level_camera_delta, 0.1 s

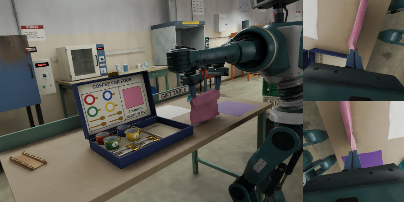R 361 275 1276, -11 99 -10, -64 0 77, 2. L 196 274 1135, 12 99 9, 65 0 -76, 2. Base. Camera 449, -2 24 97, 100 10 0

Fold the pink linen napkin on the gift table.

R502496498501500500498 L502497498501500501499 B500500500
